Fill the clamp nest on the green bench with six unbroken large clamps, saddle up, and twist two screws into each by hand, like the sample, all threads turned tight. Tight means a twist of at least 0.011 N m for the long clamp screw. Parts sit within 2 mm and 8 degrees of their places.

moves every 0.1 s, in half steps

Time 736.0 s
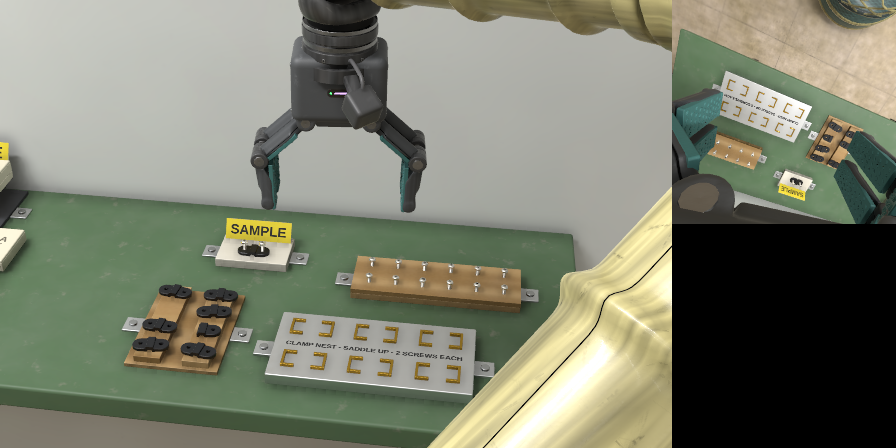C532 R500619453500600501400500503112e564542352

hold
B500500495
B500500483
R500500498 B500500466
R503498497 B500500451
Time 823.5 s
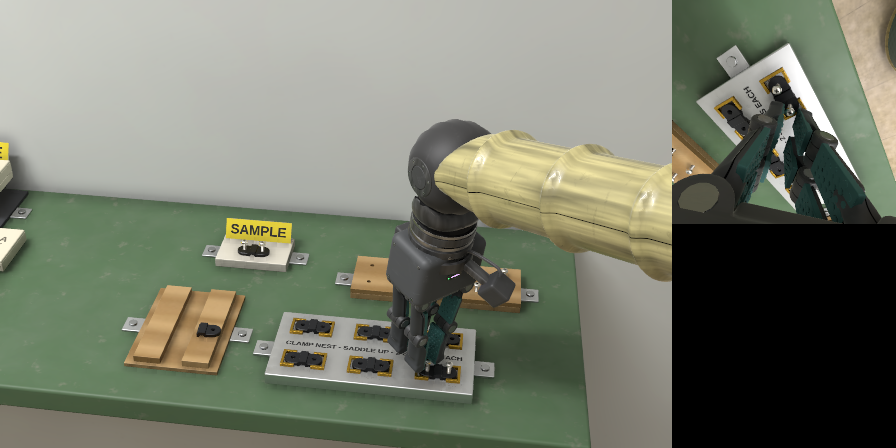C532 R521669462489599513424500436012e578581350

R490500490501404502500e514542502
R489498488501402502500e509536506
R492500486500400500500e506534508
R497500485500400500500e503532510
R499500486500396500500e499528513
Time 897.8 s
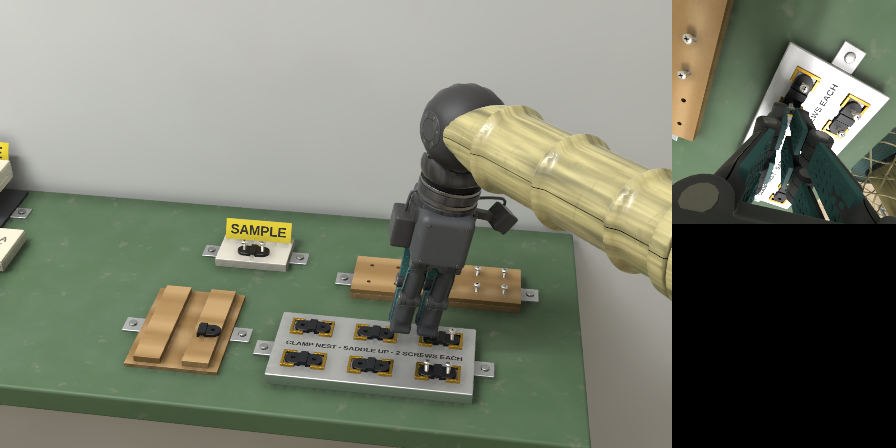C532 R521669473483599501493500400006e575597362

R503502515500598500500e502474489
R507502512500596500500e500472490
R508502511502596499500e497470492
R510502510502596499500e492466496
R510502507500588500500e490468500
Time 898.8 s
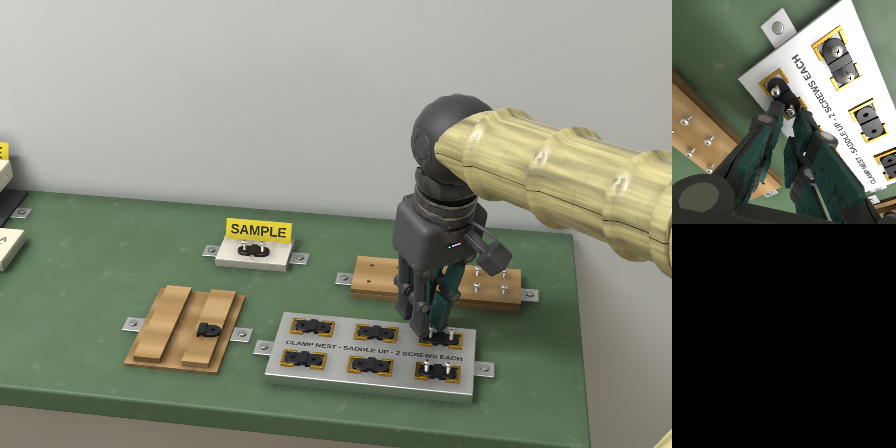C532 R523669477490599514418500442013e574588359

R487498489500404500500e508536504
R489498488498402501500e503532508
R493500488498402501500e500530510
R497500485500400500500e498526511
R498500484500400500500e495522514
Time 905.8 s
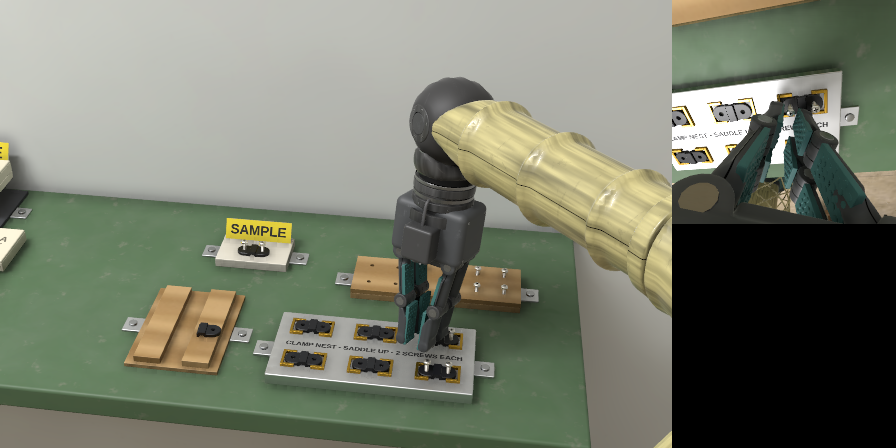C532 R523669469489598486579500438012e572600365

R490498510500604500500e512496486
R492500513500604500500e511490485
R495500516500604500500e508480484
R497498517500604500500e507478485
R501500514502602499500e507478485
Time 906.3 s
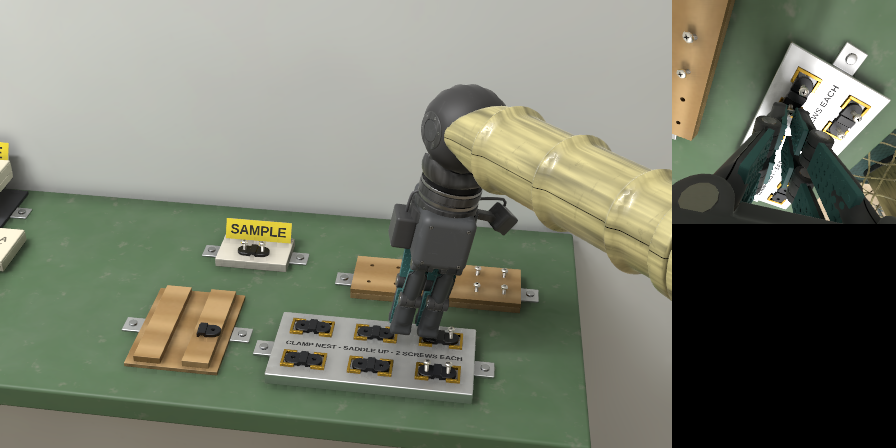C532 R521669473483598501494500400007e575597362

R504500512502598499500e503474488
R507500512500596500500e499470491
R507500512500596500500e495468494
R510500510500596500500e492464496
R510500507500588500500e490468500
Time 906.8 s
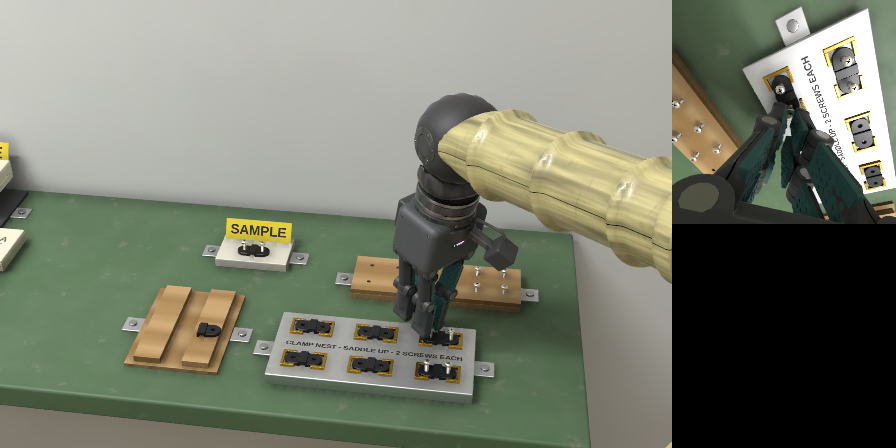C532 R523669477490598514419500442007e574588359

R508500504500572500500e490474503
R503500500500528500505e496490501
R495500496500464500500
R491500494500420500500e512532499
R490498493500406500500e513540501
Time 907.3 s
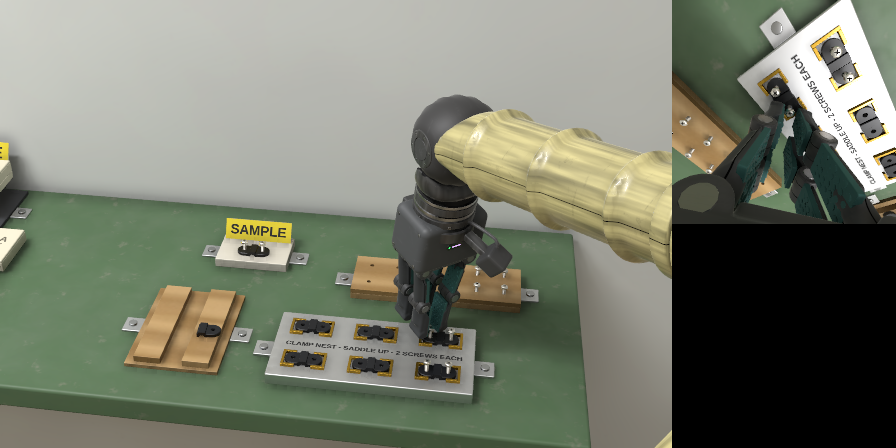C532 R523669476490599514418500443012e574588359

R487500489500404500500e508536504
R488500487500402500500e503532508
R492500486498400501500e500530510
R498498487498400501500e497526512
R498500487500400500500e493522515
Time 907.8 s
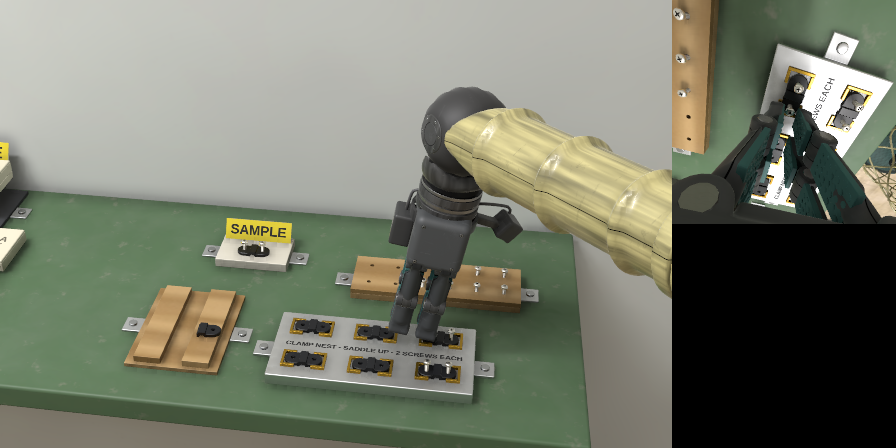C532 R521669473483598501495500400012e575597362

R501500484500398500500e492518516
R504500485500396500500e490516517
R508498487500398500500e491512514
R507498490500414500500e491508514
R505500494500440500495e493504510
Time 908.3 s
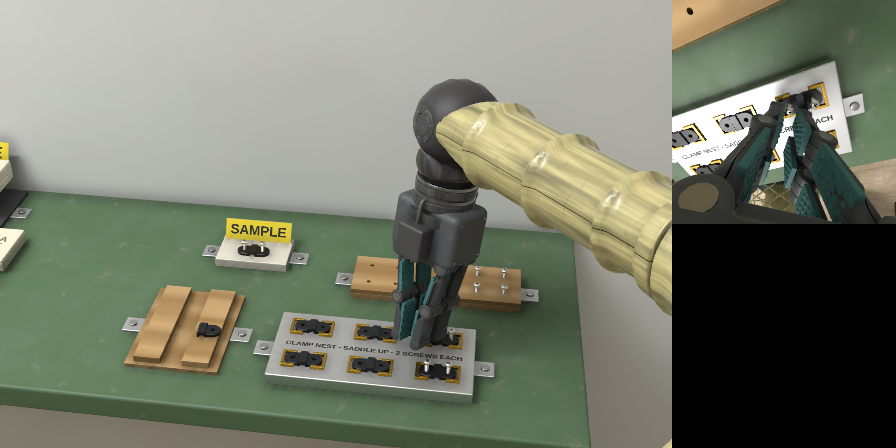C532 R523669469489599487575500434012e573601365

R498500501500500500500e500502500
R492500506500564500500e505496494
R491500511500598500500e509488486
R492500513500606500497e509486486
R493500515500606500500e509486486
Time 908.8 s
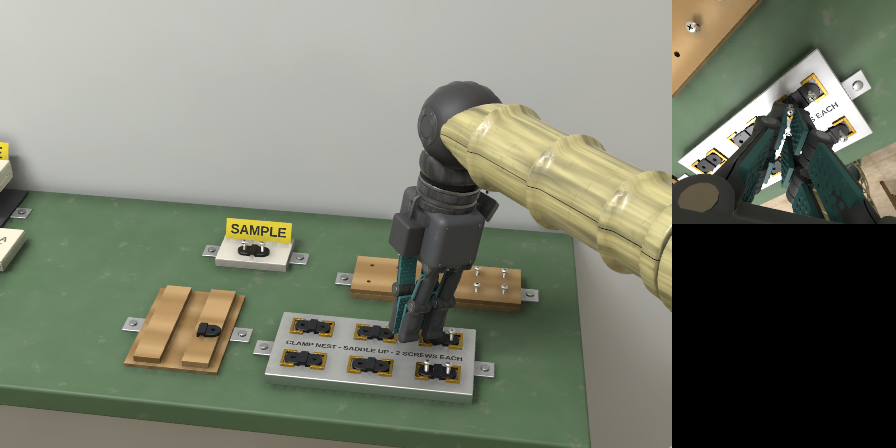C532 R521669471484599494534500406007e574599363

R496502515500604500500e508482484
R501502514500602500500e505476486
R503502515500598500500e503476488
R505502514500596500500e500472490
R508502511500596500500e497470492
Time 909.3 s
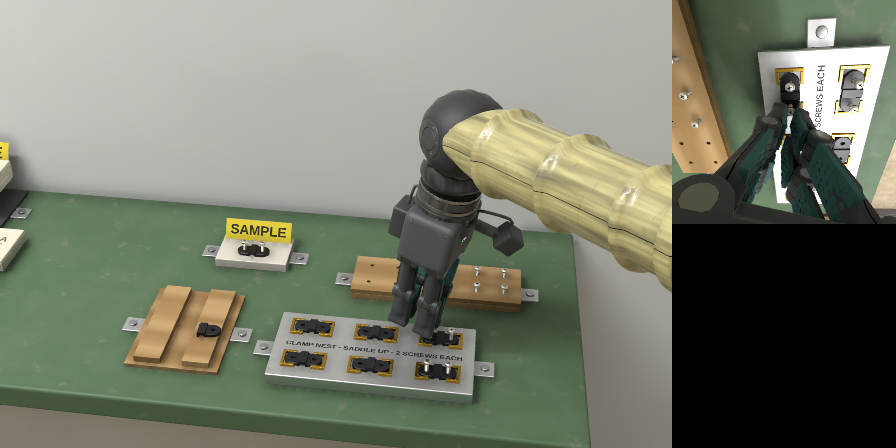C532 R522669475485599509445500416007e575593360

R510502510500596500500e492466496
R510502507500590500500e490468500
R509502506500574497500e488472504
R504502502499534498505
R496502498500472500500
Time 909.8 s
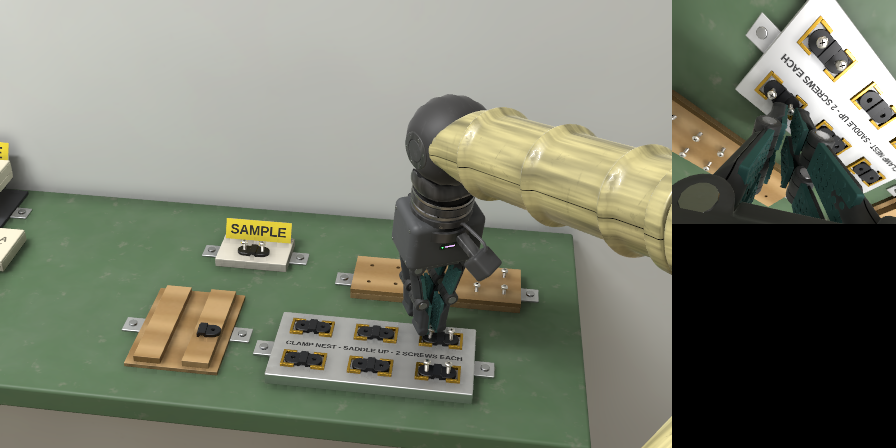C532 R524669477495599516405500469008e573585360

R491500494501424502500e513530498
R489498491501406502500e513538501
R487498489500404500500e508536504
R489500488500402500500e503532508
R493500488498402501500e500530510
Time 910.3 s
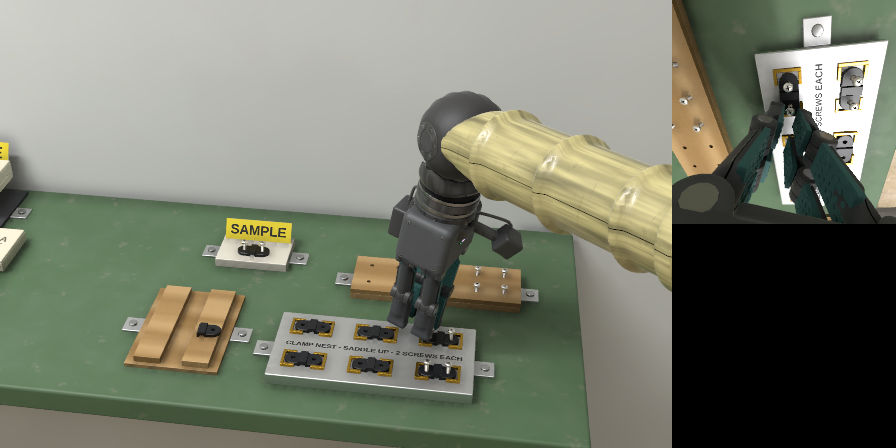C532 R521669475485599508457500410012e575594360

R497500485500400500500e498528511
R497500485500400500500e495524514
R501498484500400500500e492518516
R502498486498406501500e491512514
R505500489498424501500e492512513
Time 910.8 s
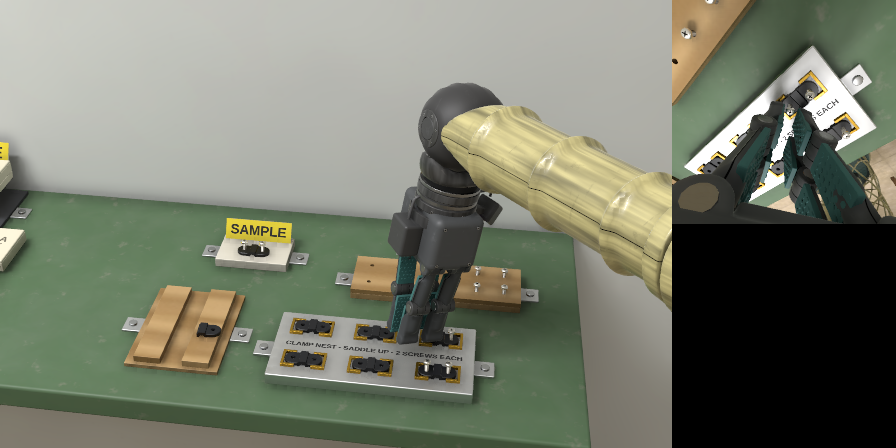C532 R521669471484598492544500410012e574599364

R504500495500448500500e494508509
R502500496500474500500
hold
hold
hold
R498500501500500500488
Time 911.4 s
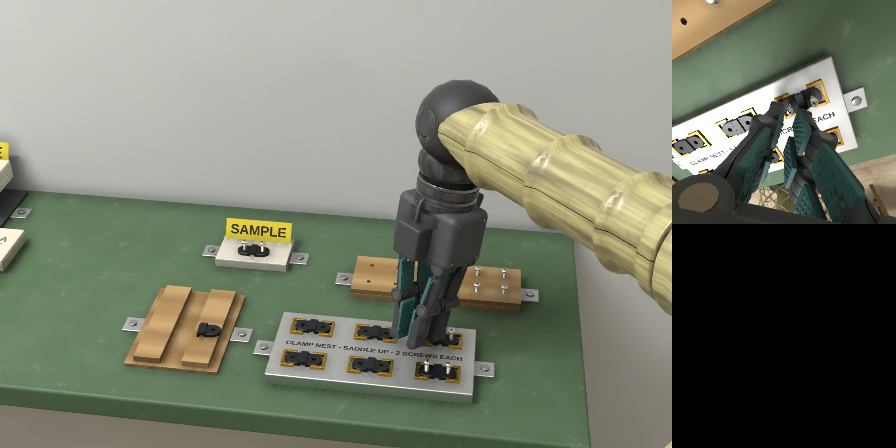C532 R522669470487598489565500424012e573600365

hold
R500500500
hold
R498500501500512500500
R495500506500544497500
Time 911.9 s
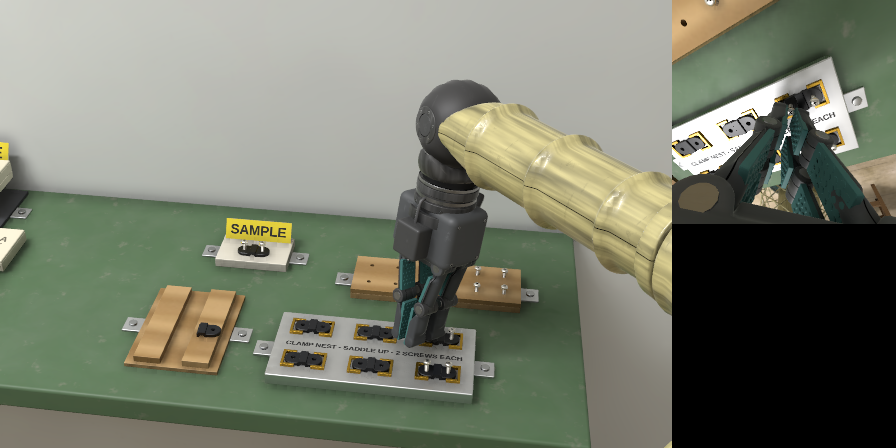C532 R522669470486598489562500422006e573600365

R493500510500572497500e506490491
R494500512500586500500e509492486
R497500512501588502500e509488486
R499500513500588500500e508484484
R501500512500586500500e505478486
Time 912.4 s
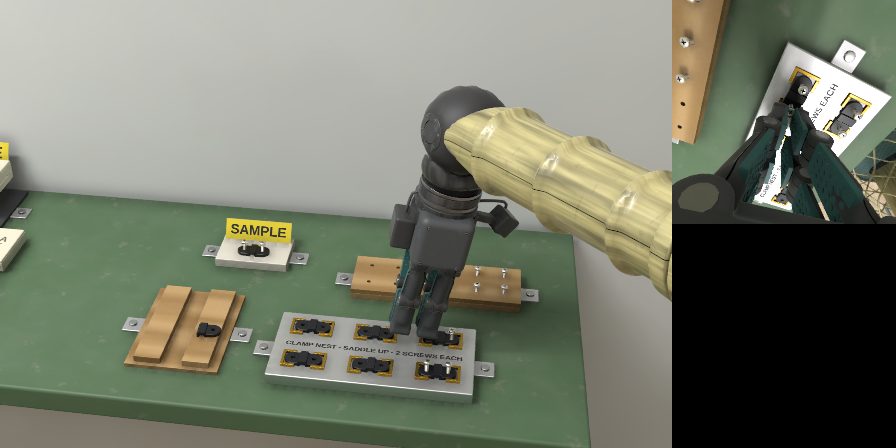C532 R521669473483599501492500400006e575597362

R503500510500576500500e503482490
R503500508500564500500e501484494
R502500506500550500500e499486496
R502500503500536500500
hold
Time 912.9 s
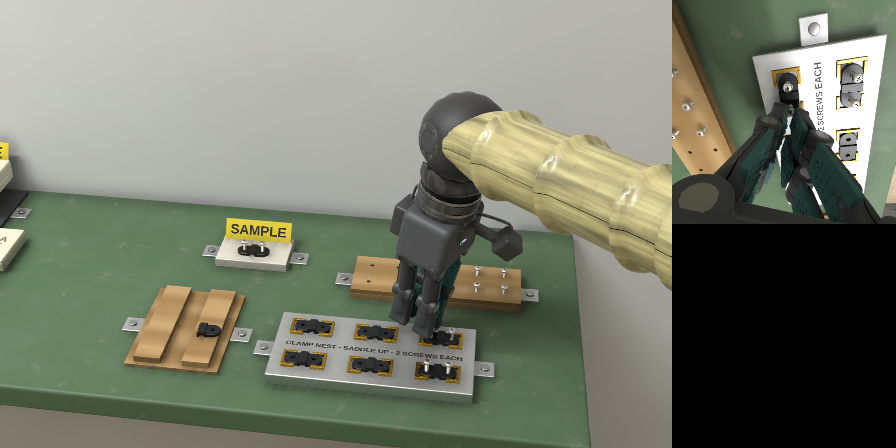C532 R522669476486598510442500419007e575592360

R500500500500506500500
hold
hold
R500502500499500498510
R500502500499500498506
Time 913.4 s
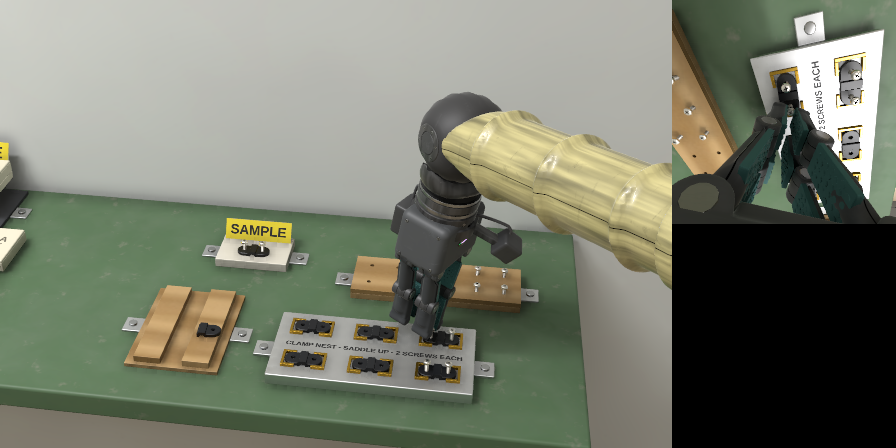C532 R522670476486599510440500420013e575592360

R497500500500500500500
hold
R500494500
R501482502500498500500
R499472508500492500500
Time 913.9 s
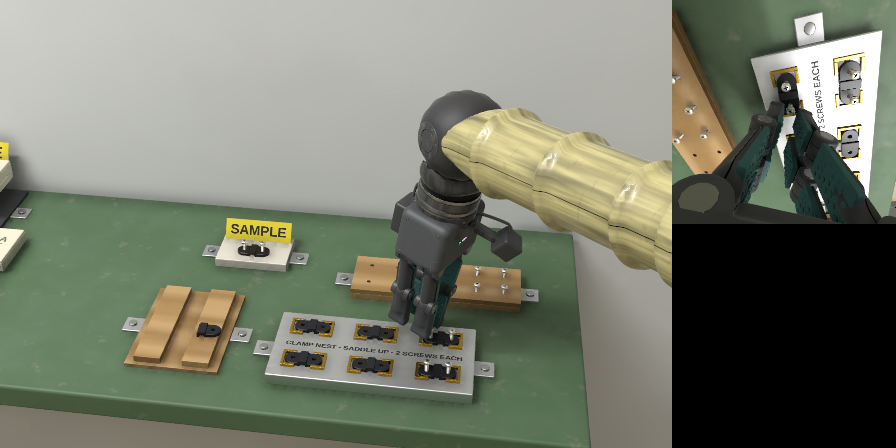C532 R522668476486599510440500420013e575591360

R497472530500482500500
R494480554500472500500e469514542
R493492572500464500500e456526559
R495500578500460500500e446532569
R496502572502458499500
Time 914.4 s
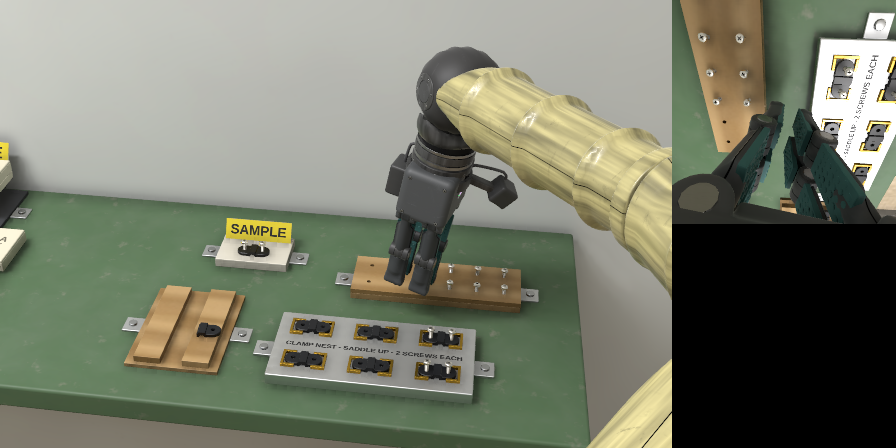C532 R521664490483598506464499407013e565595372

R495508558502462499500
R497516537502472499500
R500520517502482499500
R501514504
hold
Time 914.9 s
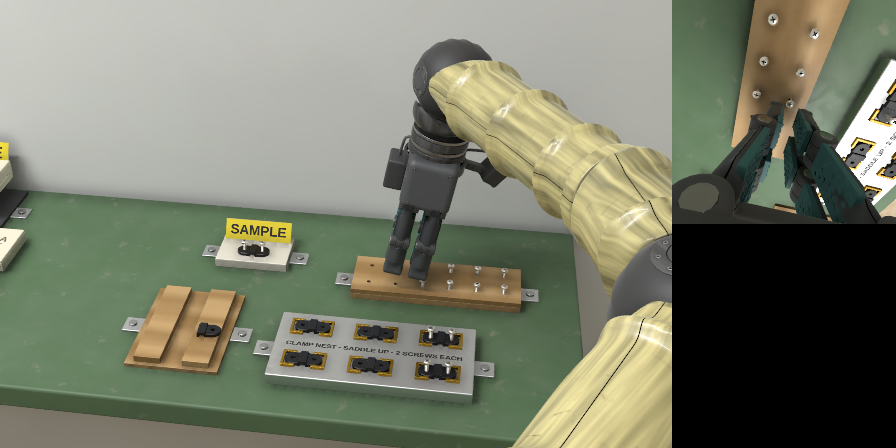C532 R521668499483598502486500401013e557600380

hold
R501508502500500500500
R501516502
R498518501
R500512500
